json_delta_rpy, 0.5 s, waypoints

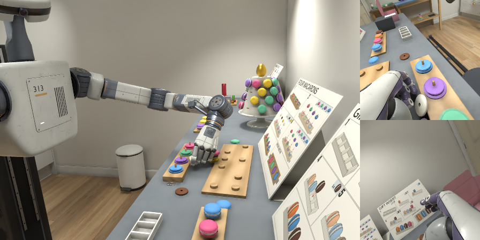R 351 -447 346, 62 73 -31, 77 -63 7, 96, tips 15 -12 123, 21 106 124, 4 106 125, -13 107 122, -28 104 102. L 534 156 9, -39 0 -92, 0 100 0, 31, tips 16 -15 107, 16 -78 108, 7 -43 74, -10 -40 66, -21 -40 59. Base. Camera 725 -673 377, -26 94 -24, 97 25 -7

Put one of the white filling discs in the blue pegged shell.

{"right": {"position": {"x": 0.1, "y": 0.0, "z": 0.0}}, "left": {"position": {"x": -0.2, "y": 0.4, "z": -1.3}, "rotation": {"roll": -0.3, "pitch": -0.3, "yaw": 0.1}, "grip": 0.24, "thumb": {"thumb_x": 0.0, "thumb_y": -5.0, "thumb_z": -1.0}, "index": {"index_x": 0.0, "index_y": 5.0, "index_z": 0.0}, "middle": {"middle_x": 0.0, "middle_y": 0.0, "middle_z": 0.1}, "ring": {"ring_x": 0.0, "ring_y": -0.2, "ring_z": -0.6}, "little": {"little_x": -0.4, "little_y": -0.1, "little_z": -1.1}}, "base": {"forward": 0.0, "left": 0.3, "turn_left": 0.0}}
